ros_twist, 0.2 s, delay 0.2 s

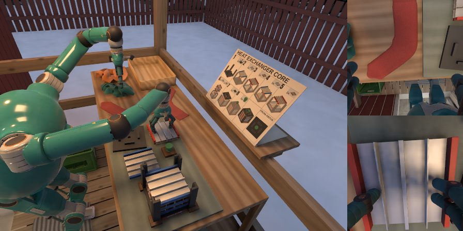R 622 -17 51, 0 0 -100, -99 -11 0, 72, tips 0 -44 145, 12 45 147, -12 45 147. L 439 207 244, 0 0 -100, 0 -100 0, 126, tips 0 75 145, 12 -74 147, -12 -74 147. Camera 436 -808 770, 23 75 -61, 96 -26 4

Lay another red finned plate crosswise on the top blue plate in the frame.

right_twist: {linear: {x: 0.000, y: 0.000, z: 0.000}, angular: {x: 0.00, y: 0.00, z: 0.00}}
right_gripper: {position: 0.062}
right_thumb: {thumb_x: 0.000, thumb_y: -0.014, thumb_z: 0.000}
right_index: {index_x: 0.000, index_y: -0.017, index_z: 0.000}
right_middle: {middle_x: 0.000, middle_y: -0.017, middle_z: 0.000}
left_twist: {linear: {x: 0.000, y: 0.000, z: 0.000}, angular: {x: 0.00, y: 0.00, z: 0.00}}
left_gripper: {position: 0.126}
left_thumb: {thumb_x: 0.000, thumb_y: 0.000, thumb_z: 0.000}
left_index: {index_x: 0.000, index_y: 0.000, index_z: 0.000}
left_middle: {middle_x: 0.000, middle_y: 0.000, middle_z: 0.000}
